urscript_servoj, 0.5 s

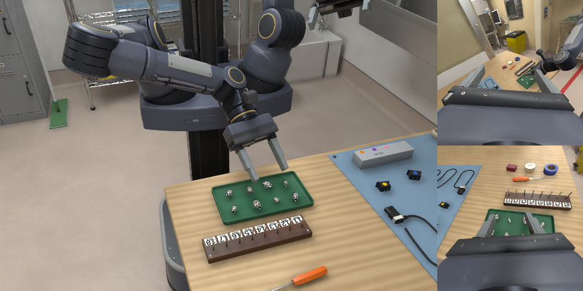R joints 9 67 50 121 37 -71 108, 496 40 79, 79 24 -57, 29 -96 0, 66. L joints 22 -40 -21 141 60 57 49, 299 249 332, 85 -48 -20, -52 -78 -34, 110. Torso joints 529. Camera 1107 -177 625, -79 14 -60, 19 98 -2
servoj([0.1541, 1.1690, 0.8778, 2.1102, 0.6511, -1.2346, 1.8806]) # right
rq_move(103) # right
servoj([0.3808, -0.6965, -0.3656, 2.4603, 1.0443, 0.9955, 0.8528]) # left
rq_move(0) # left
set_torso([0.529])

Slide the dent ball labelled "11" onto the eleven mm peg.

servoj([0.2137, 1.2438, 0.7978, 2.0250, 0.4747, -1.0404, 1.8202]) # right
rq_move(201) # right
servoj([0.3803, -0.6961, -0.3662, 2.4606, 1.0447, 0.9956, 0.8518]) # left
